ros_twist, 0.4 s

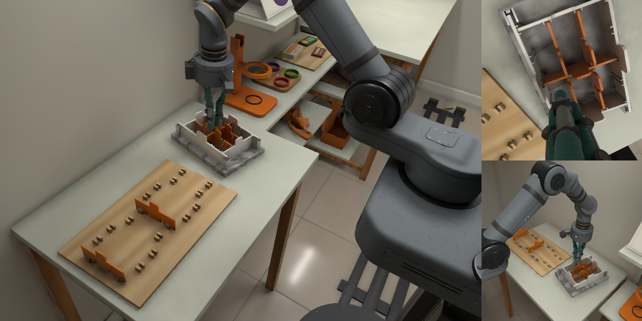R 620 -64 916, -1 0 -100, 19 -98 0, 11. Camera 139 644 1535, 36 -66 -66, -85 -53 7

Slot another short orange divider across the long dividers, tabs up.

twist: {linear: {x: -0.030, y: 0.237, z: 0.000}, angular: {x: 0.03, y: 0.05, z: -1.07}}
gripper: {position: 0.028}
